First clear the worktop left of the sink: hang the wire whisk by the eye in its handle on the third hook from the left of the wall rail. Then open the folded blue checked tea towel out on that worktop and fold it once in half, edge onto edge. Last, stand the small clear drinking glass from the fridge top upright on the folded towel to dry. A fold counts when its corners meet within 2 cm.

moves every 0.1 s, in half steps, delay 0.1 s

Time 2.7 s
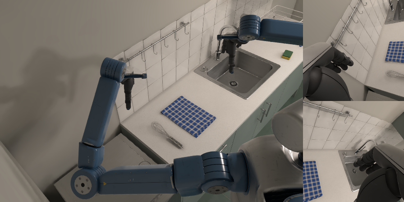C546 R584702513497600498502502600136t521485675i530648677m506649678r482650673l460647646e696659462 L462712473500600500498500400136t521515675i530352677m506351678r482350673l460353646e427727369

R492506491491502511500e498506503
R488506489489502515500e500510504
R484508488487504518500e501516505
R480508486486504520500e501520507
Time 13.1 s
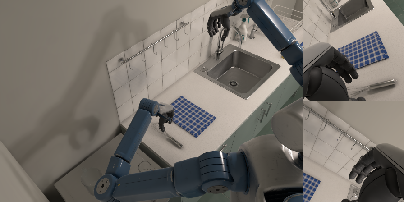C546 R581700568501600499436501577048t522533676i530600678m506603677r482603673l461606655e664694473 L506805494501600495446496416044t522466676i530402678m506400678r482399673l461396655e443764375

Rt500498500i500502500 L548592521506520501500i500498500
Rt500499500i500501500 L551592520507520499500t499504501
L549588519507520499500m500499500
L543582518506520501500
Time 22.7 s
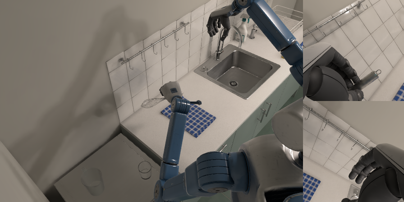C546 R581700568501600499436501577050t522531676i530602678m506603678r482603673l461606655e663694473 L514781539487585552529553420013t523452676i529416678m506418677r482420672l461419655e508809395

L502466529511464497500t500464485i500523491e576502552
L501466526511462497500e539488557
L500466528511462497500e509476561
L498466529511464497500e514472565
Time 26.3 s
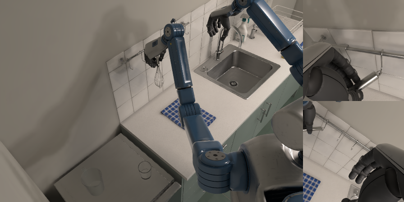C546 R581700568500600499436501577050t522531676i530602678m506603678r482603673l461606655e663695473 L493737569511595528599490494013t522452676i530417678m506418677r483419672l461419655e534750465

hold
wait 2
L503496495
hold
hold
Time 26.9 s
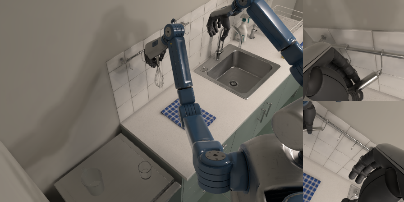C546 R581700568501600499436501577050t522531676i530602678m506603678r482603673l461606655e663694473 L493737568511595529599490494013t522452676i530417678m506418677r483419672l461419655e534751465

hold
L502496497
hold
L502500497
L502504497
L502506497
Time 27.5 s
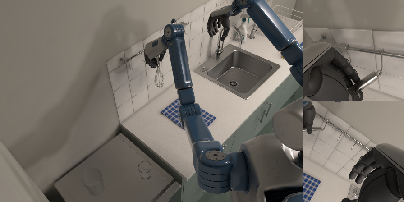C546 R581700568500600499436501577050t522531676i530602678m506603678r482603673l461606655e663694473 L493738568511595529599490494013t522452676i530417678m506418677r483419672l461419655e534751465

L502504497
L502504497
L502504497
L504502498
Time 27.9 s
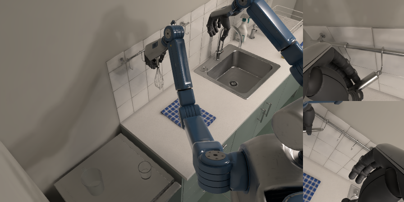C546 R581700568500600499436501577050t522531676i530602678m506603678r482603673l461606655e663694473 L492740568511595529599490494013t522452676i530417678m506418677r483419672l461419655e534752464

hold
hold
hold
L503508495509498500500
L506520494518494501500
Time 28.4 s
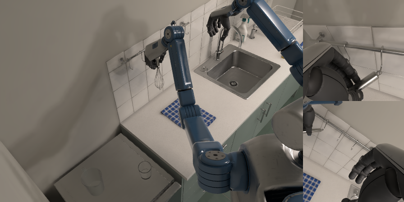C546 R581700568500600499436501577050t522531676i530602678m506603678r482603673l461606655e663694473 L493740569511595529599490494013t522452676i530417678m506418677r483419672l461419655e535754463

L508530498527492501500
L509526500533490503500
L509524500536490502500
L508522502536490502500
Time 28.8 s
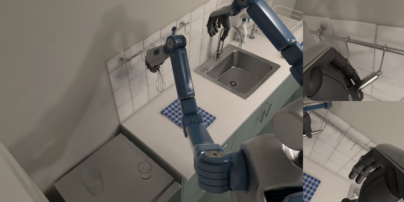C546 R581700568501600499436501577050t522531676i530602678m506603678r482603673l461606655e663694473 L493746570507587549600492498013t522452676i530417678m506418677r483419672l461419655e539769455

L505524503536490505500e488562452
L504526505536490505500e455562447
L503524506535490506500e440554448
L504522509534492505500e437544453
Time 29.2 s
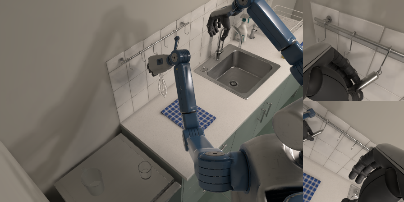C546 R581700568500600499436501577050t522531676i530602678m506603678r482603673l461606655e663694473 L494751573500570571600495504013t522452676i530417678m506418677r483419672l461419655e533783443

L503520511534492505500e435534456
L502520513535492506500e433526460
L501518514535492506500e445518467
L500518516535492506500e474518474
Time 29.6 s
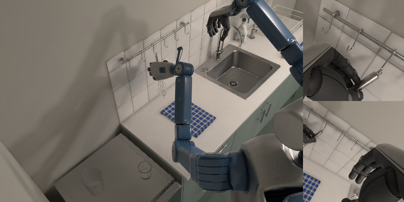C546 R581700568501600499436501577050t522531676i530602678m506603678r482603673l461606655e663694473 L494754577492549587599499510013t522452676i530417678m506418677r483419673l461419655e519790433

L499516518534494508500e497518477
L499514518534494508500e504514484
L498512520534496508500
L495510520532496509500
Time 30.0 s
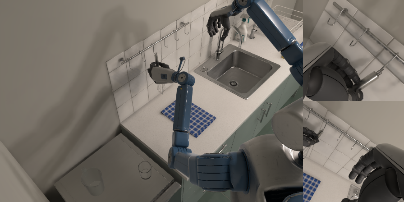C546 R581700568500600499436501577050t522531676i530602678m506603678r482603673l461606655e663694473 L492757582485524596599501515013t522452676i530417678m506418677r483419673l461419655e519794428

L496508516526496508500
L499504511518498505500
L501500503510500503500
hold
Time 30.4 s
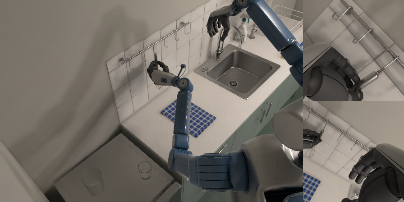C546 R581700568501600499436501577050t522531676i530602678m506603678r482603673l461606655e663694473 L491758585482506598598503518013t522452676i530417678m506418677r483419673l461419655e519795427

hold
hold
Rt500501500i500498500m500498500r500498500l500498500 L503496499t498472490i499518493m500505498r500505498
Rt500504500i500495500m500495500r500495500l500495500 Lt499490497i500506498m500502499r500502499
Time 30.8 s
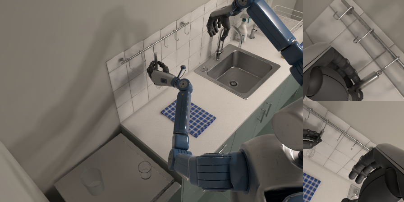C546 R581700568500600499436501577050t522531676i530602678m506602678r482603673l461606655e663694473 L491758585482506598598504517013t522452676i530417678m506418677r483419673l461419655e519795427

Rt500508500i500492500m500492500r500492500l500492500 L504498498t500501500i500499500m500499500r500499500
Rt500509500i500495500m500495500r500495500l500495500 Ll500499500
Rt500503500i500495500m500495500r500495500l500495500 Li500499500m500499500r500499500l500498500
Rt500502500i500496500m500496500r500496500l500496500 Lt500500499m500499500r500498500
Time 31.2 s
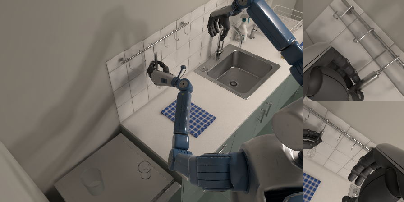C546 R581701568500600499436501577035t522539676i530595678m506595678r483596673l461599655e663694473 L491759586482506598598504517018t522454677i530415678m506416678r482418673l461418655e519795427

Rt500501500i500498500m500499500 Lt500502500i500497500m500497500r500497500l500496500
Rt501514497i500493498m500497499 Lt500506500i500493500m500493500r500491500l500492500
Rt500501500i500499500m500499500 Lt500509500i500490499m500490500r500488500l501490500
Rt500504499i500497499m500498499 Lt500510500i500490499m500489500r500487500l501489500
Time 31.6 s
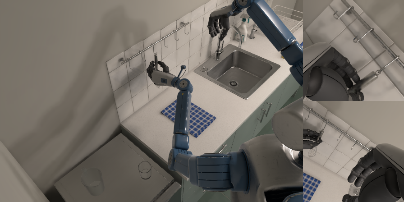C546 R581700568500600499436501577023t522546675i530589677m506592677r483592673l461595655e663694473 L491759586482506598598504517026t522458676i530410678m506411678r482412673l461412655e519795427

Rt500510498i500494499m500496499 Lt500507500i500492500m500491500r500490500l500488500
Rt499497501i500502500m500500501 Ll499490500
Ri500504501m500501501
hold
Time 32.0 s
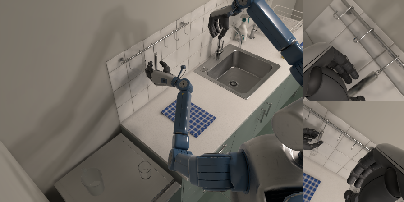C546 R581700568500600499436501577024t521545676i530589677m506590678r483592673l461595655e663694473 L491759586482506598598504517045t522466676i530400678m506400678r482400673l461397655e519795427

Rm500501500
hold
L502498497
hold
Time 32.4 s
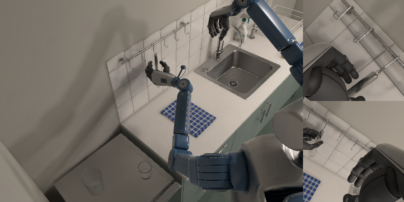C546 R581700568500600499436501577028t521542676i530591678m506591678r483592673l461595655e663694473 L491759586482506598598504517045t521467676i530400678m506400678r482400673l461397655e519795427

hold
hold
L504496493
L507494472
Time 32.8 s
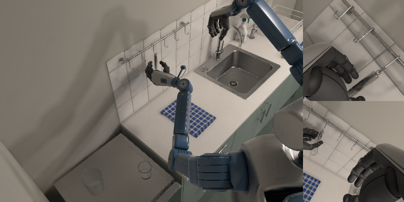C546 R581700568500600499436501577028t521542676i530591678m506591678r483592673l461595655e663694473 L491759585482506598598504517045t521467676i530400678m506400678r482400673l461397655e519795427

L509492448
L508492429497504505500e480526454
R502500492500502500500 L505494422493506512500e463524444
R496520486497508498500 L495498435487512518500e446516446
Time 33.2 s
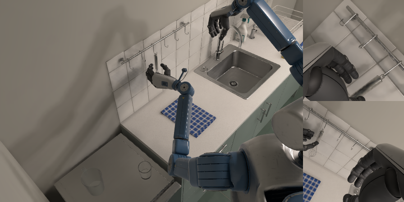C546 R581701568500600499436501577028t521541676i530591678m506591678r483592673l461595655e663695473 L493758574484508598599506516045t522467676i530400678m506400678r482400673l461397655e514801416

R490546481493516496500 L486502455483516525500e429504451
R483570477489522496500 L479504468481518529500e419494456
R481584473487528495500 L480506470481518529500e415488459
R479592468487532495500 L485504471481518529500e413482459
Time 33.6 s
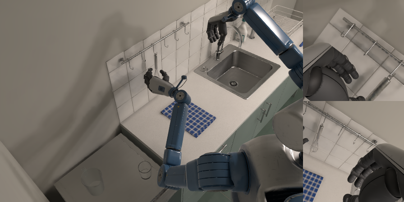C546 R578712564502600493448507585028t521541676i530591678m506591678r483592673l461595655e662702473 L490759565493518598597525502045t522467676i530400678m506400678r482400673l461397655e498801405

R481592464488532493500e485534498 L486504469481518529500e413474459
R482592462488532493500e489522499 L487500467481520529500
R481592464488532493500e480528495 L487502467481520529500
R480594463491530492500e477528496 L488502468481518529500
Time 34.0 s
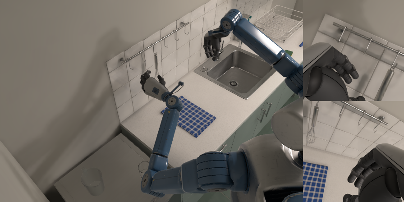C546 R573733556504598483471518594028t521541676i530591678m506591678r483592673l461595655e662711473 L487761558501531595588545485045t522467676i530400678m506400678r482400673l461397655e478794395

R479594465493530492500e479520497 L488504468481518529500
R480592466495530493500e483512497 L488504468482518527500
R480590463497530494500e482500499 L490504469481520526500
R481590464499530495500e479496500 L493502468480520528500
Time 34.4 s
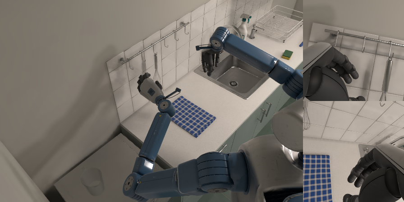C546 R567757548504597477498523597028t521541676i530591678m506591678r483592673l461595655e660714473 L485764551505546588572560464045t522467676i530400678m506400678r482400673l461397655e460782386

R481590464499530495500e473494499 L492502466481520529500
R482592462501528494500e469494498 L494502467482520527500
R481590461503528495500e464512495 L491504467482520527500
R481590461505528496500e456534493 L494504467482520527500
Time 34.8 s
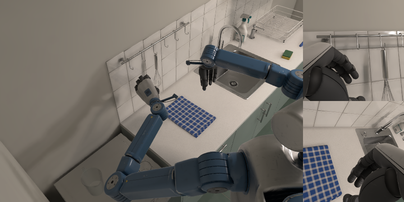C546 R563778541503597477521522595028t521541676i530591678m506591678r483592673l461595655e657714472 L483766544506559580552567447045t522467676i530400678m506400678r482400673l461397655e444764379

R479594460507526495500 L494504467480520528500
R481594461507526495500 L494504467480520528500
R479592460509524496500 L495504465481520526500
R481592461511524497500 L496504463481522526500
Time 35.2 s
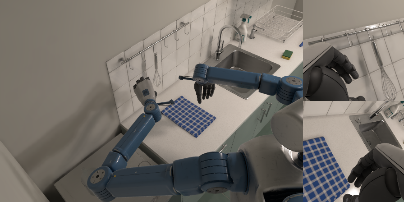C546 R558796534502598481538517591028t521541676i530591678m506591678r483592673l461595655e649726470 L482769537504570572532567433045t522467676i530400678m506400678r482400673l461397655e432742375

R480592459513524498500 L496504463481522526500
R480592459513524498500 L496504463482522524500
R480592459514522499500 L497504461482522524500
R481590461514520499500 L497506461482520524500
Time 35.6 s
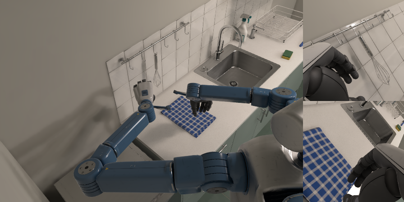C546 R553817526500599490554509584028t521541676i530591678m506591678r483592673l461595655e641739464 L481771529500579561507561421045t522467676i530400678m506400678r482400673l461397655e426721372

R482582462514518499500 L497504464483520522500
R486562471512516500500 L498504471486516517500
R491542479509510500500e465544469 L500500479490510513500
R497520489504504500500e476532477 L502500488494506506500
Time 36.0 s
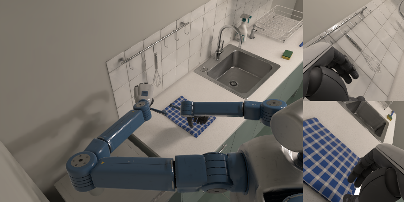C546 R549835520500600500565500576028t521541676i530591678m506591678r483592673l461595655e634750458 L479773522494585552487550415045t522467676i530400678m506400678r482400673l461397655e425711371

R503506495
hold
R504496498500500500500
R503498499
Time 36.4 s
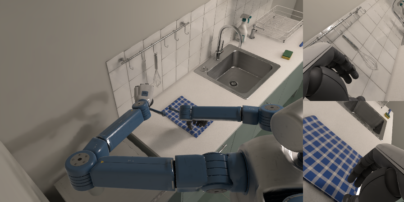C546 R549836520500600500565500576028t521541676i530591678m506591678r483592673l461595655e634752457 L479773522494586551486550414045t522467676i530400678m506400678r482400673l461397655e425710371

R507510504
R511524509
R513534510
R511536509
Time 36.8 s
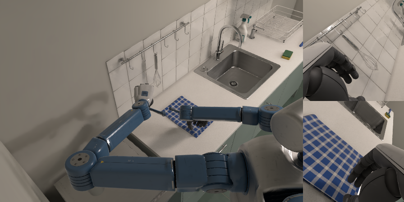C546 R550840521500600500565500576028t521541676i530591678m506591678r483592673l461595655e633754456 L479773522494586551486550414045t522467676i530400678m506400678r482400673l461397655e425710371

R508532502
R505522499
R502510497 L501496494
R502502497
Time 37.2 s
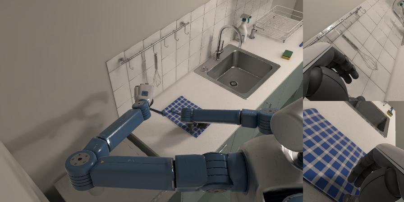C546 R551847523500600500565500576028t521541676i530591678m506591678r483592673l461595655e632756454 L479773522494586551486550414045t522467676i530400678m506400678r482400673l461397655e425710371

hold
hold
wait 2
R503496499
R500496500
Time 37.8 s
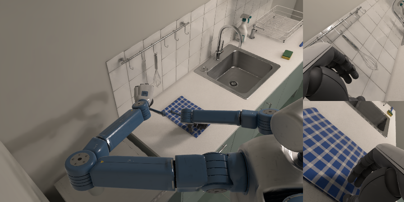C546 R551847523500600500565500576028t521541676i530591678m506591678r483592673l461595655e632756454 L479773522494586551486550414045t522467676i530400678m506400678r482400673l461397655e425710370

hold
hold
hold
R504498498
hold
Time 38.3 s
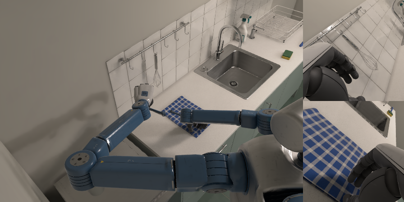C546 R551847523500600500565500576028t521541676i530591678m506591678r483592673l461595655e632756454 L479773522494586551486550414045t522467676i530400678m506400678r482400673l461397655e425710370

R504500498
hold
R502500497
hold
R502500497
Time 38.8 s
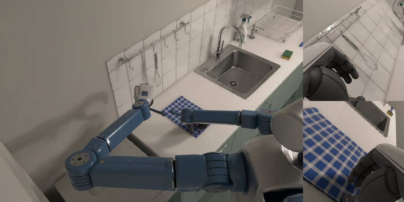C546 R551847523500600500565500576028t521541676i530591678m506591678r483592673l461595655e632757454 L479773522494586551486550414045t522467676i530400678m506400678r482400673l461397655e425710370

hold
hold
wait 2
R503498499
R503500499
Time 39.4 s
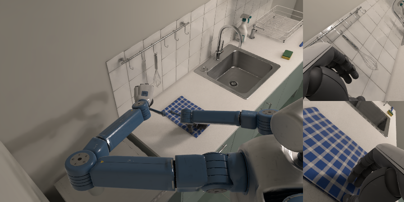C546 R551848523500600500565500576028t521541676i530591678m506591678r483592673l461595655e631757453 L479773522494586551486550414045t522467676i530400678m506400678r482400673l461397655e425710370

R502500497
R502500497
hold
hold
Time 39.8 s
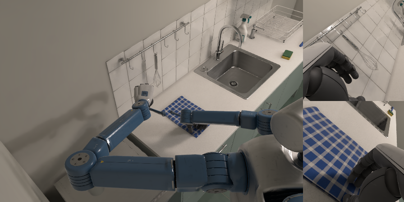C546 R551848523500600500565500576028t521542676i530591678m506591678r483592673l461595655e631757453 L479773522494586551486550414045t522467676i530400678m506400678r482400673l461397655e425710370

Rt501500500
hold
Rt501503500i500497500m500496500r500497500l500496500
R504498498t500505500i500496500m500495500r500495500l500494500
R504500498i500496500m500495500
Rt500504500i500496500m500495500r500495500l500494500
R502500497t500504500i500496500m500495500r500495500l500494500
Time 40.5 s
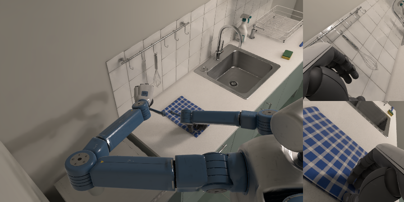C546 R551848523500600500565500576019t521546677i530587678m506586678r483587673l460588655e631757453 L479773522494586551486550414045t522467676i530400678m506400678r482400673l461397655e425710370

Rt500504500i500495500m500494500r500495500l501494500
Rt500505500i500495500m500494500r500495500l501494500
Rt500505500i500495500m500494500r500495500l500494500
Rt500506500i500495500m500494500r500495500l500495500
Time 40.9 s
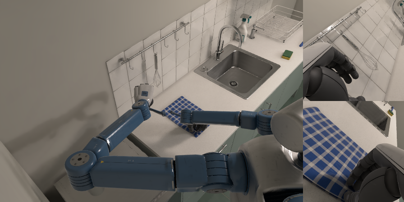C546 R551848523500600500565500576011t521549677i530582678m506581679r483581673l461581655e631757453 L479773522494586551486550414045t522467676i530400678m506400678r482400673l461397655e425710370

Rt500506500i500495500m500494499r500495500l500494500
Rt500507499i500495500m500493499r500495500l500494500
R504500498500502500500t500508499i500495500m500493499r500495500
Ri500494500r500495500
